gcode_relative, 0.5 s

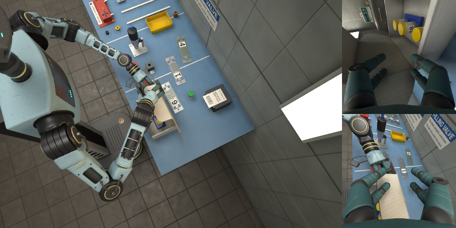R 430 -86 277, 45 68 -58, 88 -26 39, 49, tips 19 -33 131, 19 33 131, -19 33 131, -19 -28 131. L 441 -44 124, 32 -87 -37, 4 41 -91, 51, tips 18 32 131, 19 -35 131, -19 -35 131, -19 34 131. Base. Camera 342 -474 1180, 12 25 -96, 90 -43 0

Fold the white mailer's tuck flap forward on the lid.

T1 G91 G1 X-6.9 Y-0.1 Z-25.8 A-0.2 B-9.4 C-0.2 S50.0
T1 M100 (ring) 0.0 -5.3 0.2
T2 G91 G1 X-0.4 Y-0.1 Z0.2 A0.0 B0.0 C0.0 S59.1
T2 M100 (thumb) 0.3 2.7 -0.5
